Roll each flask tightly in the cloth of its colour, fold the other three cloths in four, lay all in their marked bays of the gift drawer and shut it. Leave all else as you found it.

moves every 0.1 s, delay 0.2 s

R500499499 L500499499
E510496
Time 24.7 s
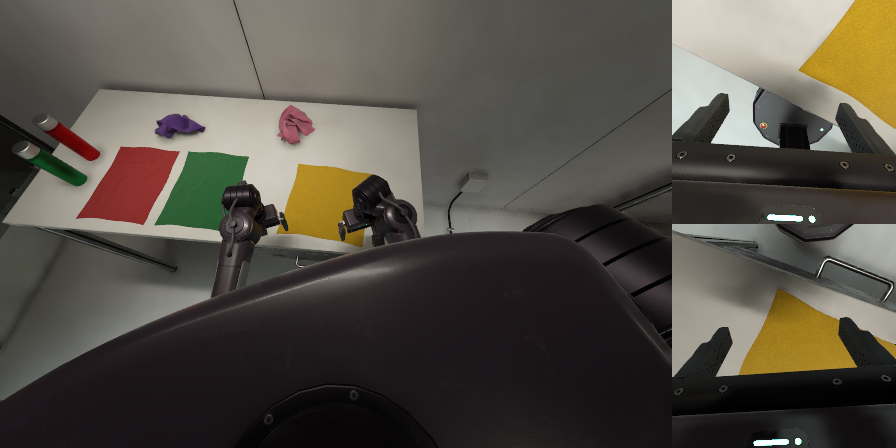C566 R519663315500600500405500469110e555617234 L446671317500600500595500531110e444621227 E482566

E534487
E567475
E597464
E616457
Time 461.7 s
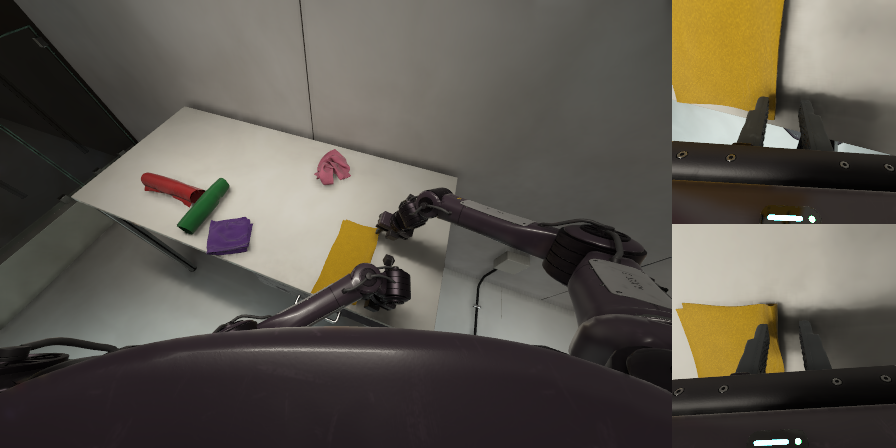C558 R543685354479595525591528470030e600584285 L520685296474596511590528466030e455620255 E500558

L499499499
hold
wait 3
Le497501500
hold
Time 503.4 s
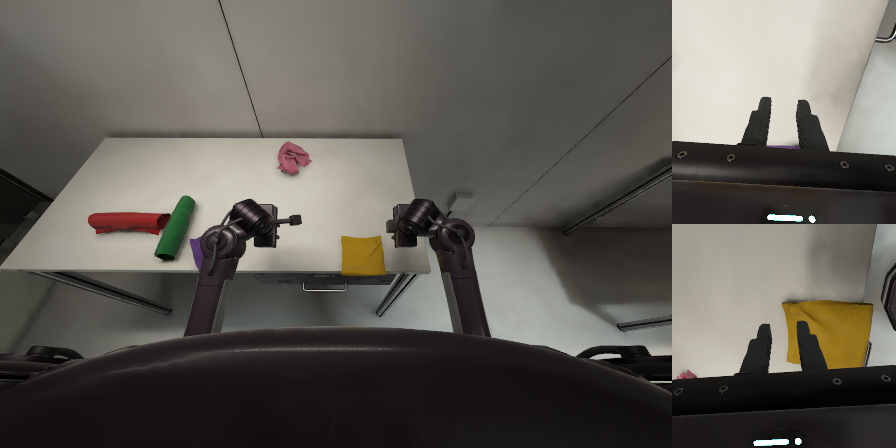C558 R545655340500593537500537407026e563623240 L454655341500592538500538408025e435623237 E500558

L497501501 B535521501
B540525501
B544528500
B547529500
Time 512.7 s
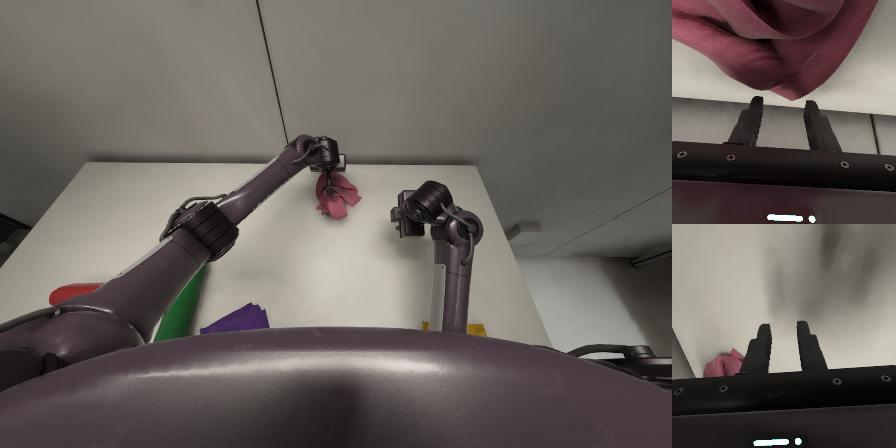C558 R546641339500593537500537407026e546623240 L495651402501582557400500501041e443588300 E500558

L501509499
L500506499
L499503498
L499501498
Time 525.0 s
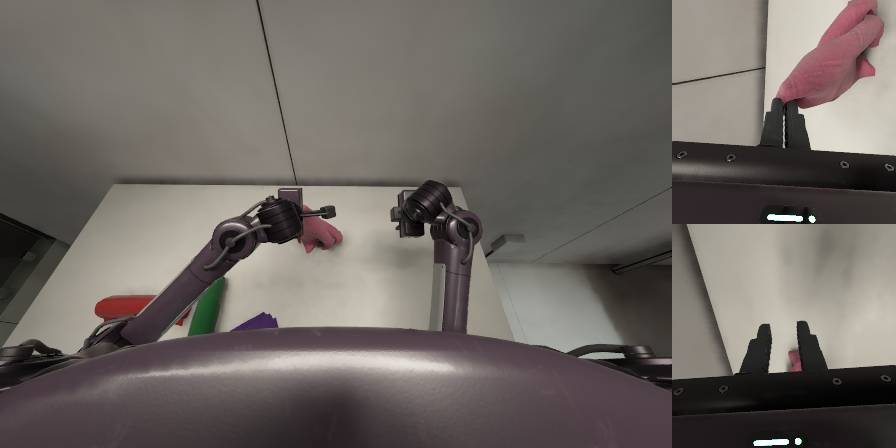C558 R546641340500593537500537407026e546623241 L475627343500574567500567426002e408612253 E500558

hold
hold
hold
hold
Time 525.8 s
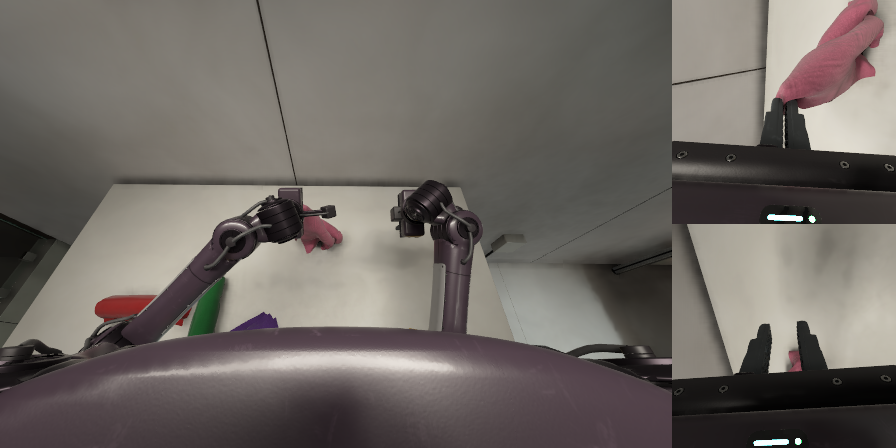C558 R546641340500593537500537407026e546623241 L475627343500574567500567426002e408612253 E500558

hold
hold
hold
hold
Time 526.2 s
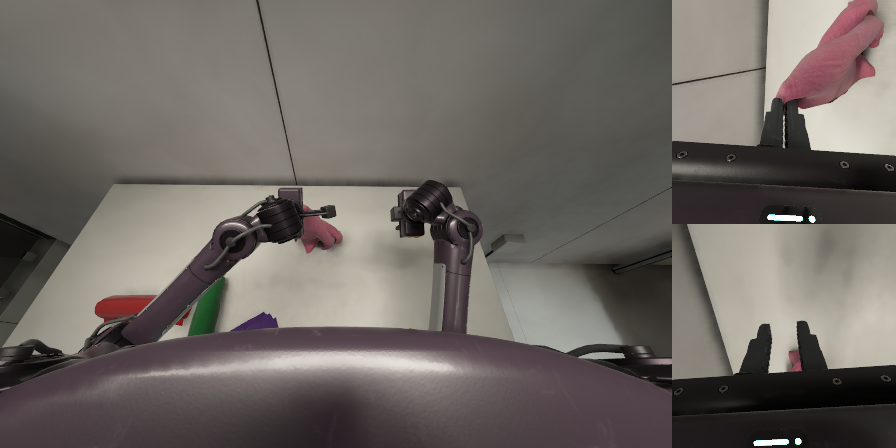C558 R546641340500593537500537407026e546623241 L475627343500574567500567426002e408612253 E500558

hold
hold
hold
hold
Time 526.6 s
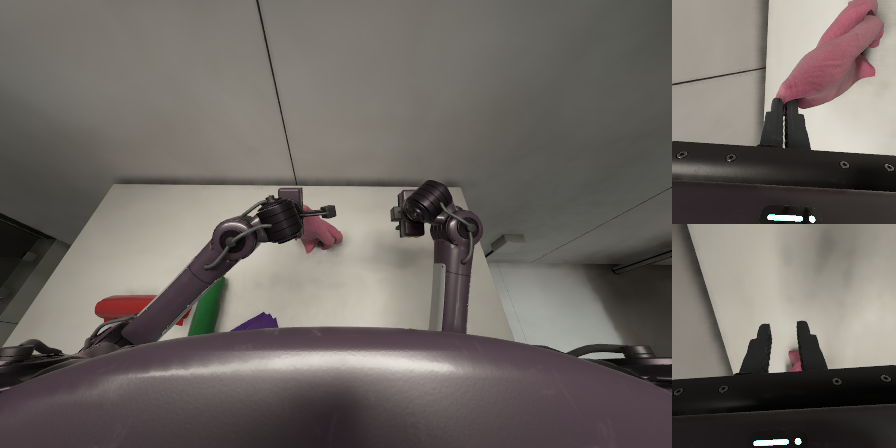C558 R546641340500593537500537407026e546623241 L475627343500574567500567426002e408612253 E500558

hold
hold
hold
L500498499501501500500
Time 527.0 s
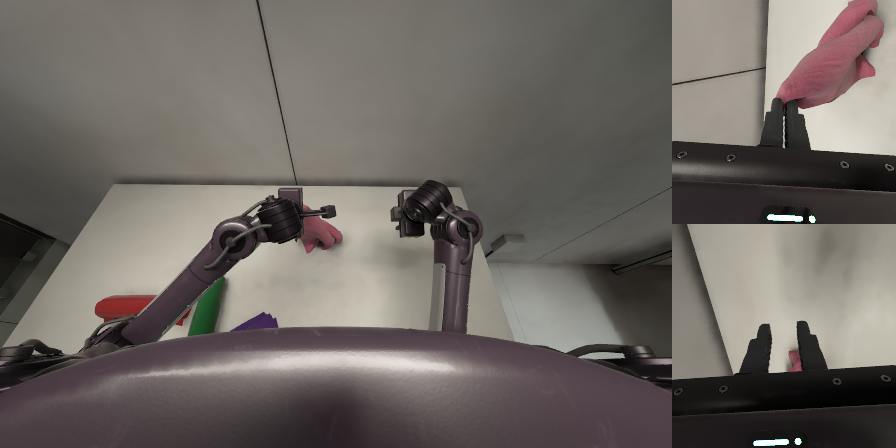C558 R546641340500593537500537407026e546623241 L475627343500574567500567426002e408612253 E500558

L501497499501503501500
L501496500502505502500
L501495500503507503500
L501493500504509505500
L502491501504511505500
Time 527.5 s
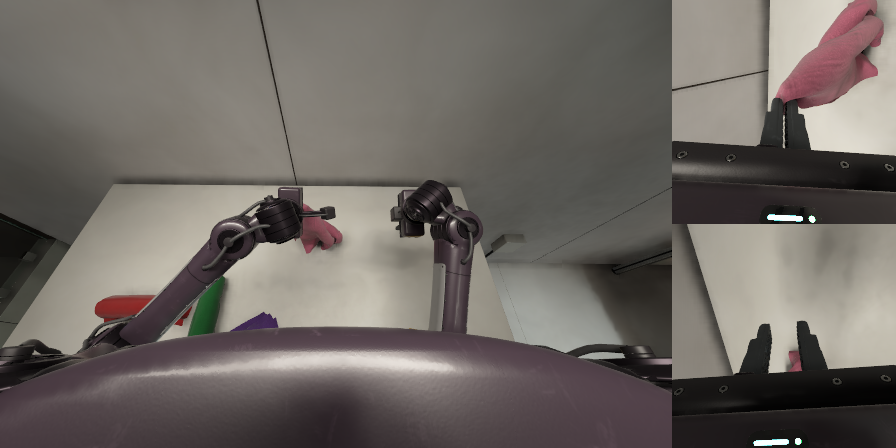C558 R546641340500593537500537407026e546623241 L475626343502573568494568427002e406611253 E500558

L502490501504513505500
L503491500504513506500
L503490500505513507500
L502490501505513506500
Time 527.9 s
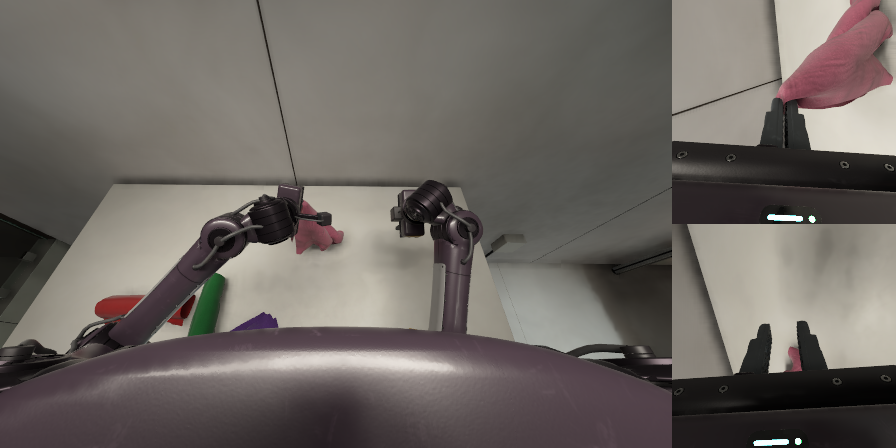C558 R546641340500593537500537407026e546623241 L476622344509569572476571434002e404610252 E500558

L503490500505513505500
L503491499505513506500
L503490500505513506500
L503490500505513506500
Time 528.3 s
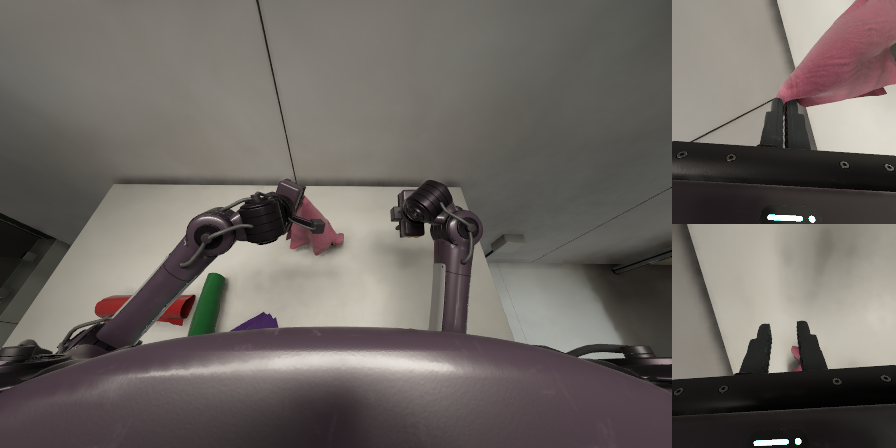C558 R546641340500593537500537407026e546623241 L477618344518565574457573447002e400608253 E500558

L504491499505513506500
L504491499504513506500
L503490499504513506500
L504490499505513506500
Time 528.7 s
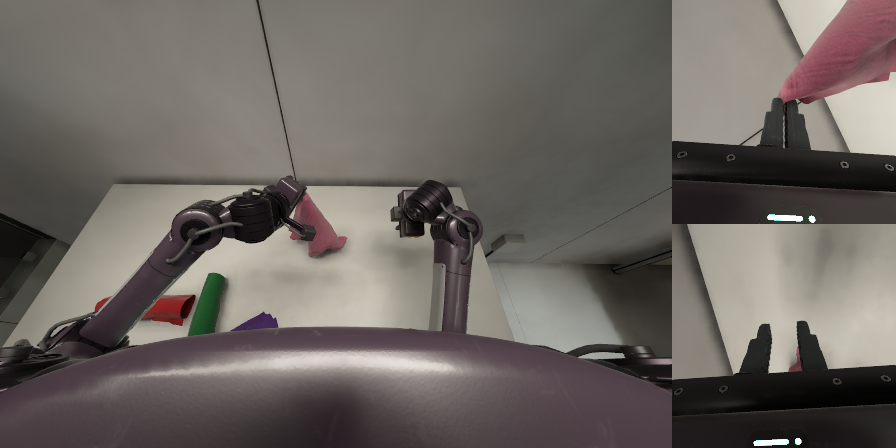C558 R546641340500593537500537407026e546623241 L479615345527561574441571462002e398605254 E500558

L504491498505513506500
L504491498505513506500
L503490498505513506500
L504491498504513506500
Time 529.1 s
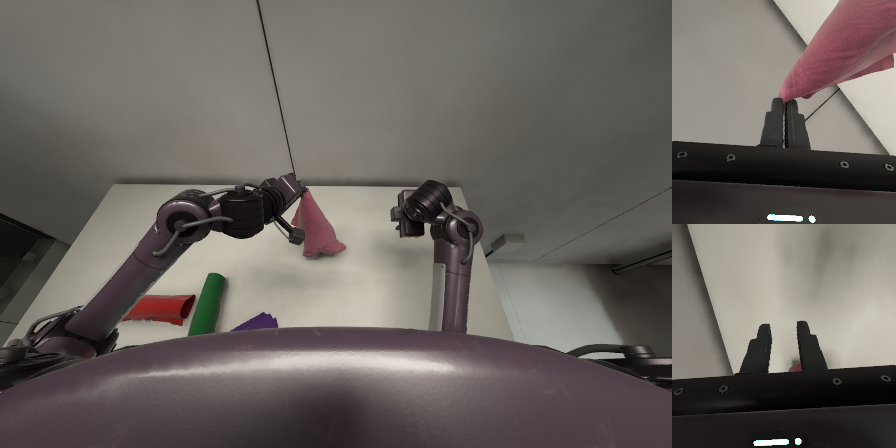C558 R546641340500593537500537407026e546623241 L480611345536559572429567481002e394601256 E500558

L504491499504513506500
L504491499505513505500
L504490498506512505500
L504490498508512504500
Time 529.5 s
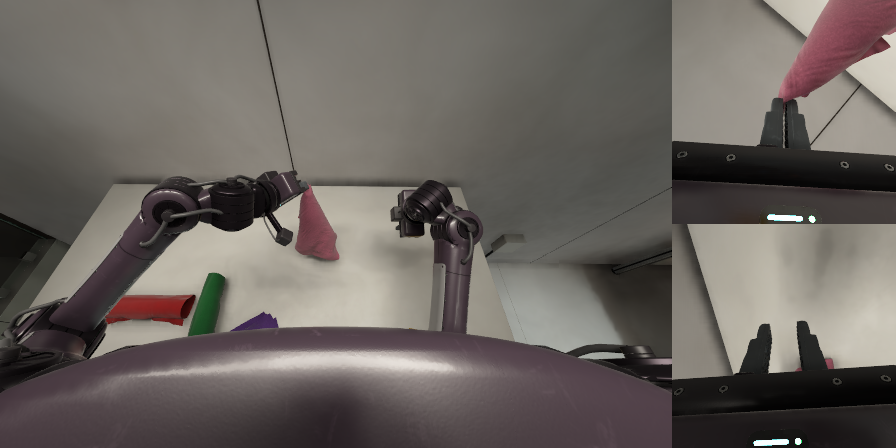C558 R546641340500593537500537407026e546623241 L481607345545558568421561500002e391597259 E500558

L504490498509512503500
L504490497509511503500
L505489497509511502500
L505489497510512502500
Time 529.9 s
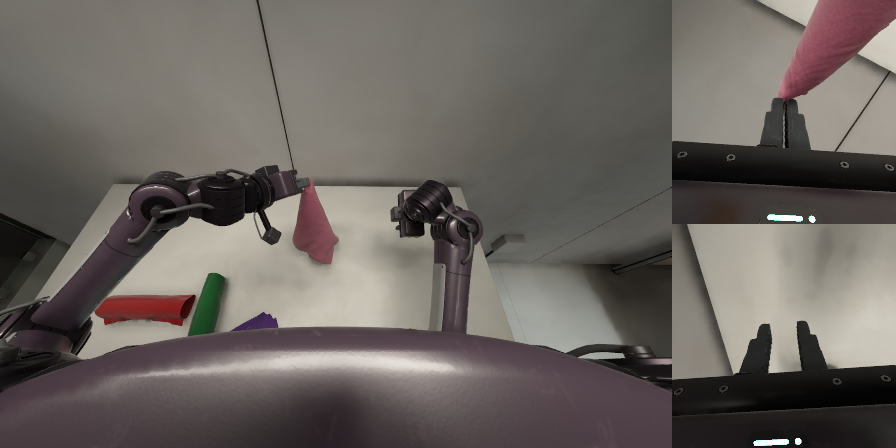C558 R546641340500593537500537407026e546623241 L483603344554553566419555522002e388595257 E500558

L504490497510512503500
L505491497509511503500
L505490497509511502500
L505489496510512502500
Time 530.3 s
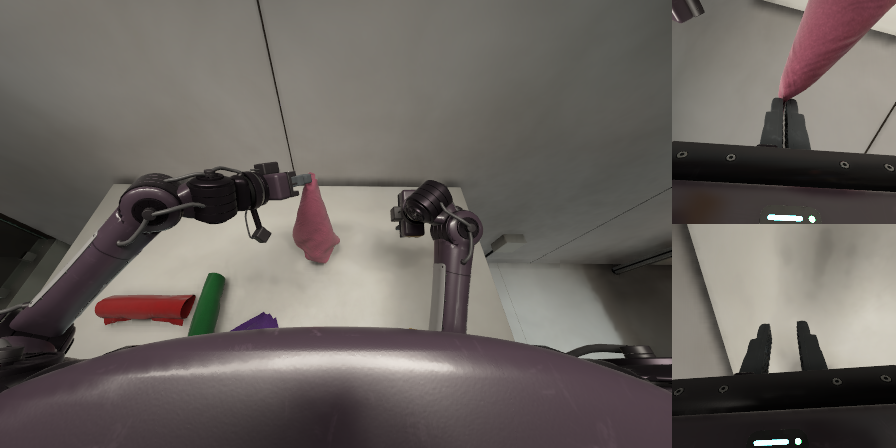C558 R546641340500593537500537407026e546623241 L485598343563546563423546544002e386592255 E500558

L505490495510512503500
L506490495509511503500
L506490495509511502500
L506491495509512502500
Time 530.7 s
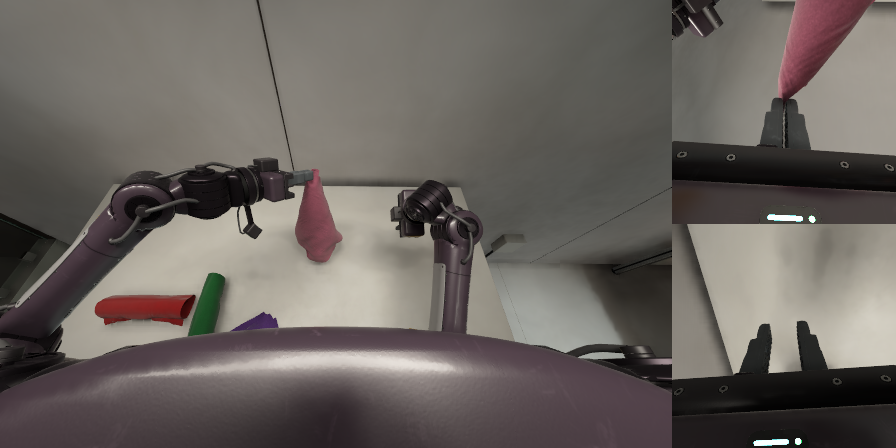C558 R546641340500593537500537407026e546623241 L487594342572540557431536563002e384590255 E500558

L505491495509512503500
L505491494510511503500
L505490494510511502500
L506490494509512502500
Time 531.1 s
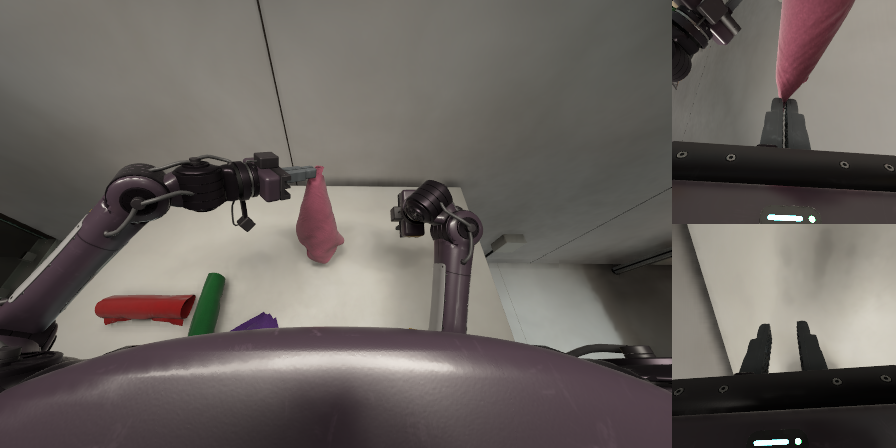C558 R546641340500593537500537407026e546623241 L489590340580535548442523578002e383588256 E500558

L506491494509512503500
L506492494509511503500
L505492495507509502500
L504494495506507502500
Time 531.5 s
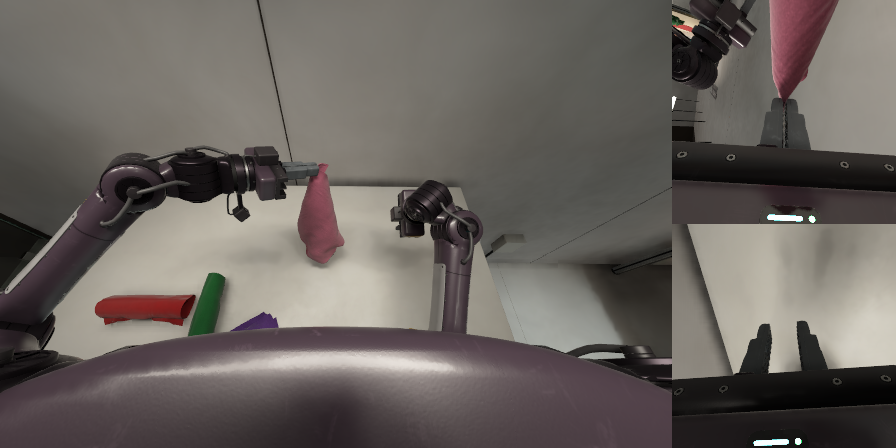C558 R546641340500593537500537407026e546623241 L491586338587532538457509590002e383587259 E500558

L503496495504505501500
L502497497502503501500
L501498498
hold
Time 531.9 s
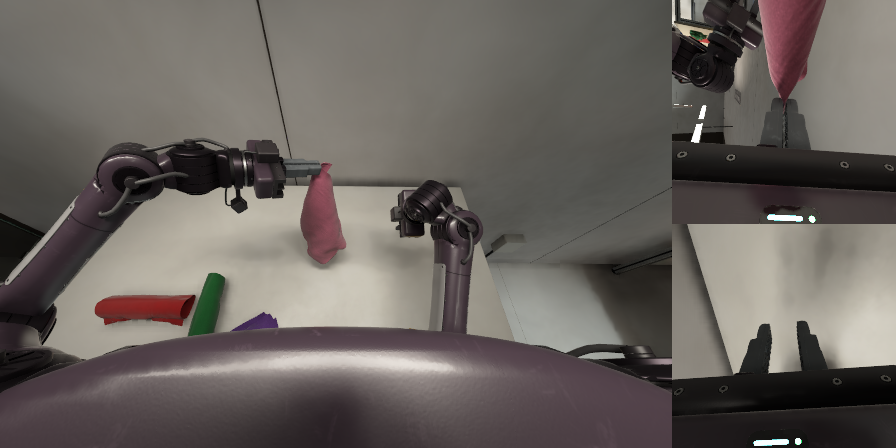C558 R546641339500593537500537407026e546623241 L492584337589531532466501594002e383586261 E500558

hold
hold
hold
L501499499501500500500
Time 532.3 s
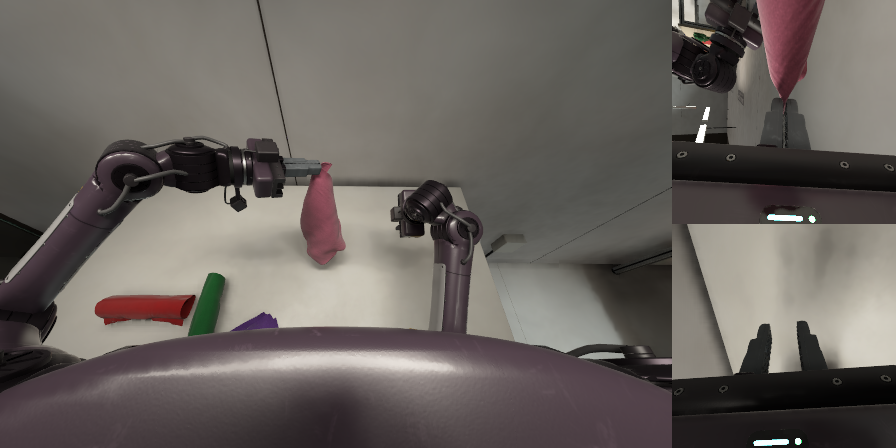C558 R546641339500593537500537407026e546623241 L492584337589532532466501594002e383586261 E500558

hold
hold
hold
hold
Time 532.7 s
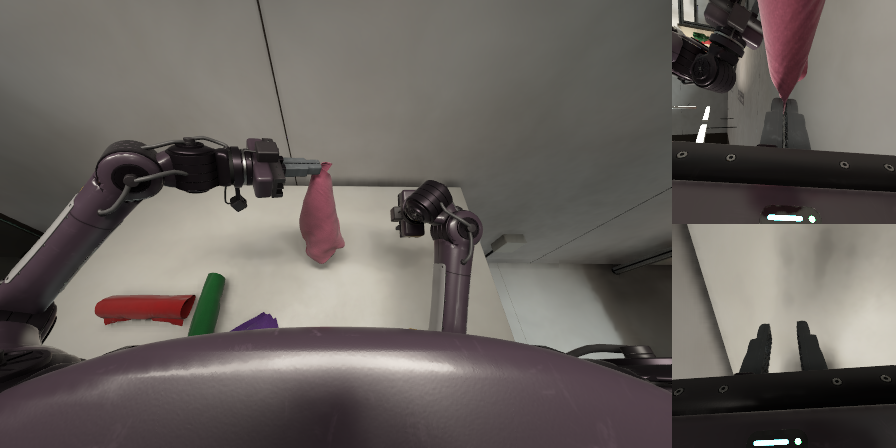C558 R546641340500593537500537407026e546623241 L492584337589531532466500594002e383586261 E500558

hold
hold
hold
hold
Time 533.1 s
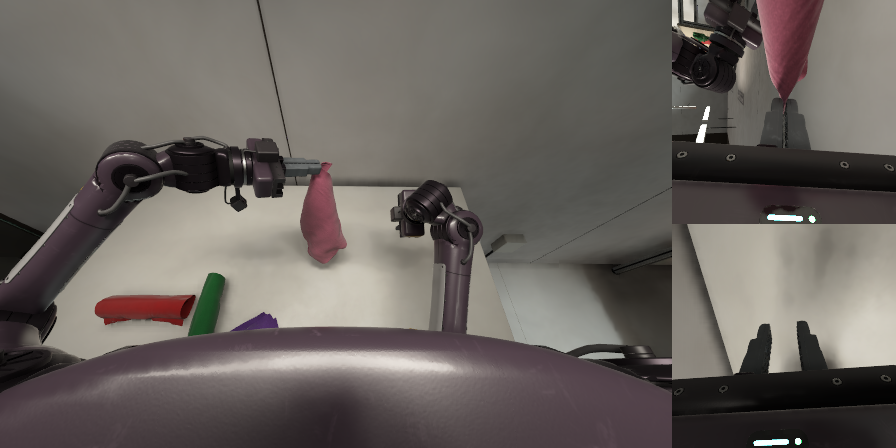C558 R546641340500593537500537407026e546623241 L492584337589531532466500594002e383586261 E500558

hold
R501499499500499499515
R501500499501497499500
R501500499501493498500
R501500499502490496500
R500500500503487495500
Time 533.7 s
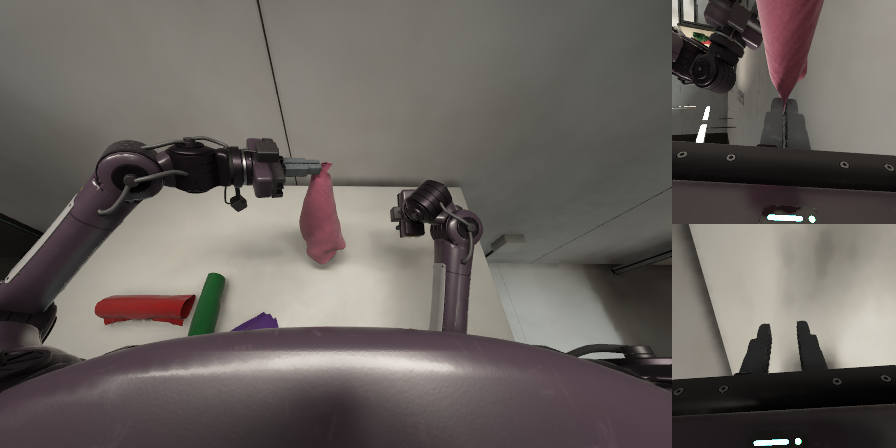C558 R546641340500593538504537407026e547623241 L492584337589531532466500594002e383586261 E500558

R500500500503485494500
R501500501503484494500
R501500501502483494500
R500500501503483494500
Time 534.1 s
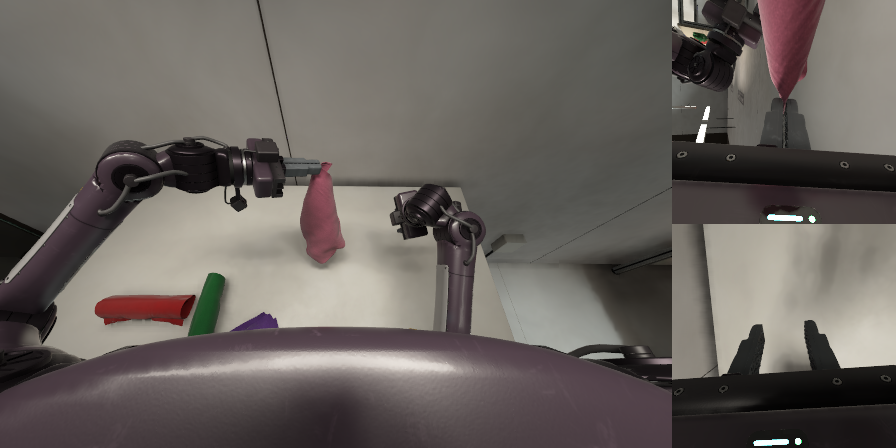C558 R546642340500591541527540412041e550623240 L492584337589531532466500594002e383586261 E500558

R499501501503483494500
R499501500503482494500
R500500500503482494500
R500501500503483493500
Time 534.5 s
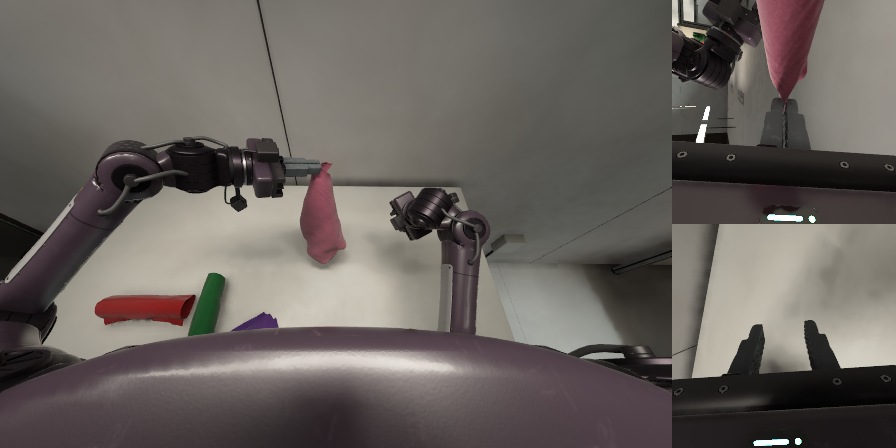C558 R545642341497590544553539425041e551623241 L492584337589531532466500594002e383586261 E500558

R499501501503483494500e513500501
R499501501503483494500e509500500
R499501501503483494500
R499501501503483494500e509500501
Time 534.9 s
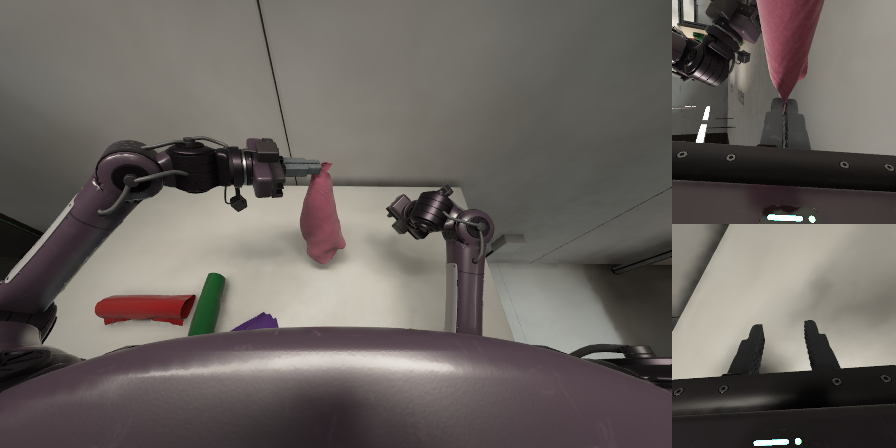C558 R545643342493588547575536444041e556623240 L492584337589531532466500594002e383586260 E500558

R498500501503483494500e506500500
R498500500503483493500e505500501
R499501501503483493500
R499501501503483494500
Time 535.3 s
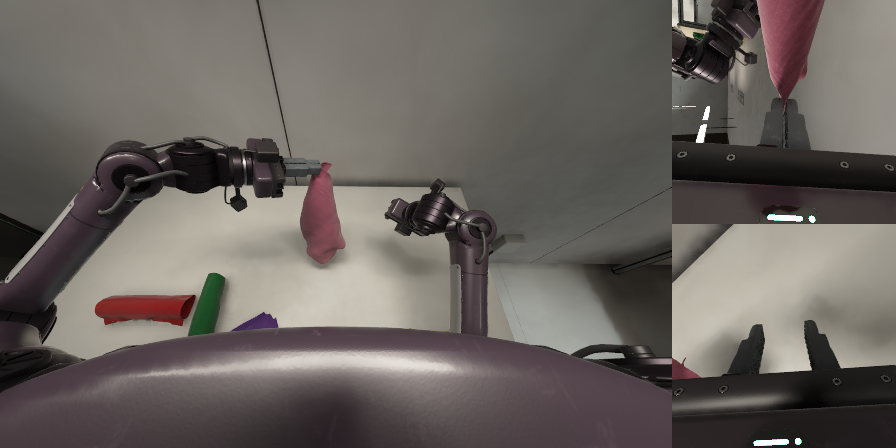C558 R543643343489587549590529467041e558623240 L492584337589531532466500594002e383586260 E500558

R498501501503483494500
R498501500503483494500
R499501500504483495500
R498501501505483498500
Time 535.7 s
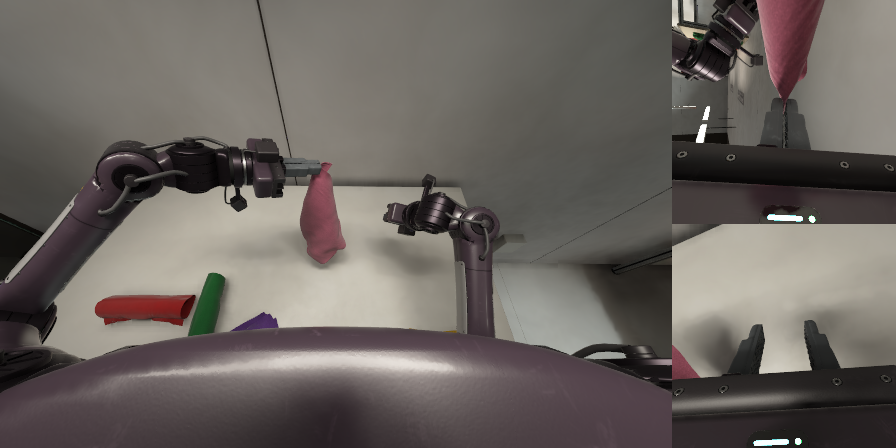C558 R542644344485586549598520494041e565623243 L492584337589531532466500594002e383586260 E500558

R496500501506483501500
R495500502508484503500
R495500502508484504500
R495500501508484505500
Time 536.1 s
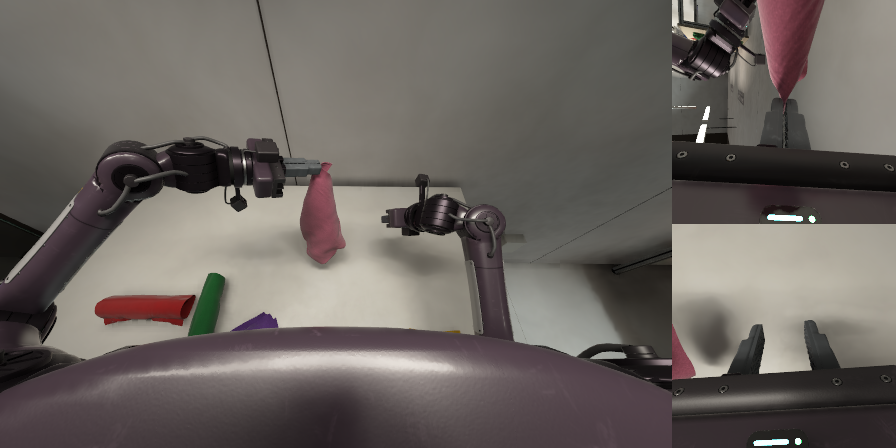C558 R541645345474582551596517521041e574621241 L492584337589531532466500594002e383586260 E500558

R495500501508484505500
R495500501508484505500
R494500501508484505500
R494500501509484505500
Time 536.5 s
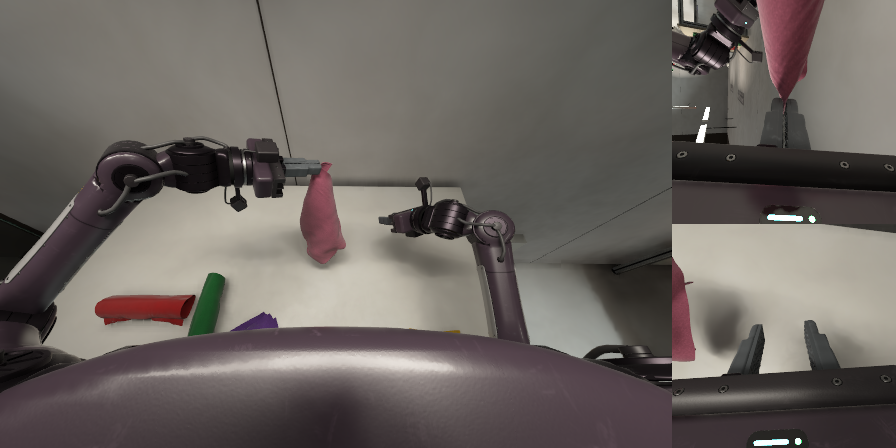C558 R538645346456573552587519546041e579620239 L492584337589531532466500594002e383586261 E500558

R494500501508483505500e515494509
R493500500508483505500e521491512
R494500501508484505500e523489513
R494501500508484505500e521489516
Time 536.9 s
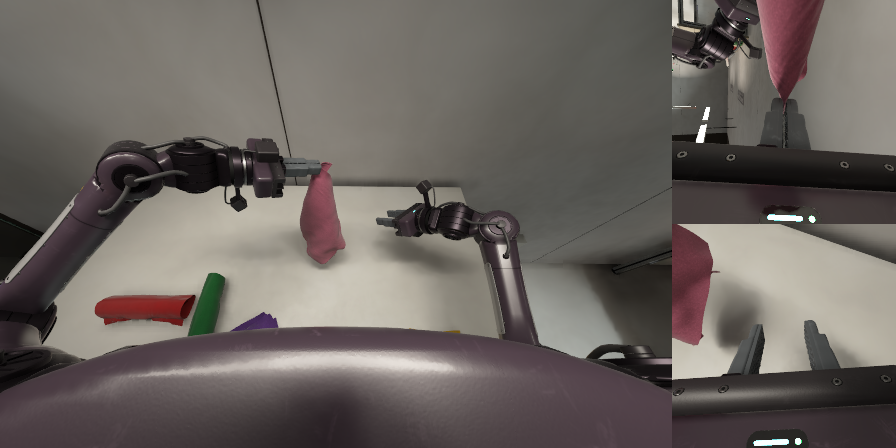C558 R535645347438563547570518569041e585617243 L492584337589531532466500594002e383586261 E500558

R494501500508484504500e519488518
R493501500508484504500e516487521 L500499498
R493500500508484505500e513486524
R493500499508484505500e511486526
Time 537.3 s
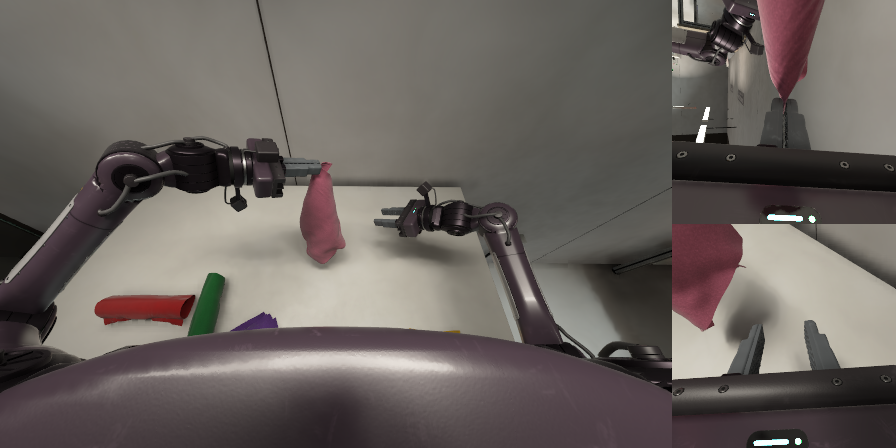C558 R532646347423553536549512586041e594612250 L492584337589531532466500594002e383586260 E500558

R494501499507485504500e510486527
R496501499506487503500e508486525
R497500499505490503500e505487522
R498500499504493502500
